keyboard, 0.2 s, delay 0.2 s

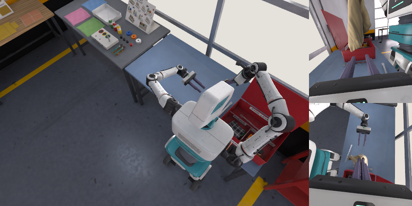R 407 1034 707, -29 91 31, 72 0 70, 2. L 286 1303 835, 69 18 -70, -71 0 -70, 40. Base. Camera 1489, -7 87 48, 100 8 0

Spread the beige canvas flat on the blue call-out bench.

R> x1
